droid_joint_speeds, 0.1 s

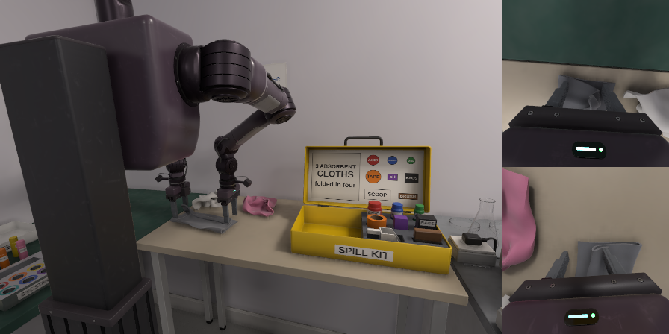R joints 78 14 -113 76 -62 -6 69, 475 -55 29, 0 -1 -100, -99 11 0, 64. L joints 81 30 -118 82 -57 -4 47, 490 178 28, 0 1 -100, 99 -10 0, 64. Torso joints 820. Base. Camera -461 -422 450, 94 27 -22, 27 -96 -5

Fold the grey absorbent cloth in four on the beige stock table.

[0.00, 0.00, 0.00, -0.02, 0.01, 0.01, -0.02, 0.41, 0.00, 0.00, 0.00, -0.01, 0.00, 0.00, 0.00, 0.42, 0.000, 0.000, 0.000, 0.00]
